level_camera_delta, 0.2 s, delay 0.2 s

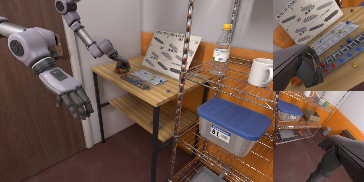R -205 303 478, 0 100 0, 94 0 -35, 96, tips 15 -12 123, 26 105 124, 5 106 125, -16 106 122, -40 102 103. L -95 433 1118, 1 100 0, -77 0 -64, 3, tips 16 -34 109, 22 -60 110, 5 -43 74, -11 -40 66, -27 -38 60. Base. Camera 1273, 0 45 89, 100 1 0

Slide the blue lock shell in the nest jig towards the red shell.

R500500500t500500500i500500500r500500500 L524474484500513500506t500504500i500496500m500500500r500500500l500500500 B500500500
